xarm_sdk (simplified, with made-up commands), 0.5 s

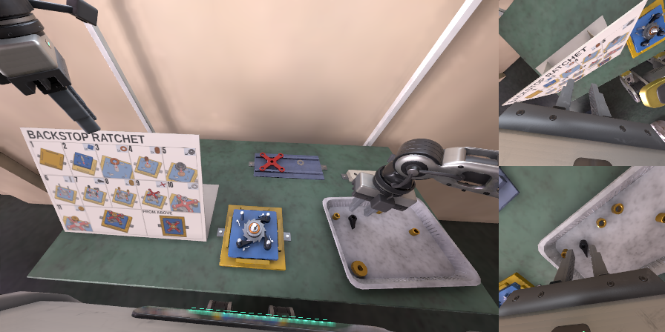R 346 -293 63, -1 0 -100, -30 -95 0, 28. L 345 303 331, 0 0 -100, -73 -68 -1, 30. Base. Head 4 50. Camera 117 5 502, 64 4 -77, 7 -100 0
right.set_servo_cartesian([346.2, -293.5, 63.3, -179.9, 0.4, -17.7])
right.set_gripper_position(220)
left.set_servo_cartesian([345.1, 303.5, 331.4, -179.7, -0.1, -47.1])
left.set_gripper_position(229)
base.move(0.0, 0.0, 0.0)
head.move(3.9, 50.0)

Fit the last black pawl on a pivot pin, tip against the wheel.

right.set_servo_cartesian([347.1, -296.1, 47.6, -180.1, 0.1, -19.3])
right.set_gripper_position(243)
left.set_servo_cartesian([345.1, 303.5, 331.5, -179.7, 0.0, -47.1])
head.move(3.7, 50.0)
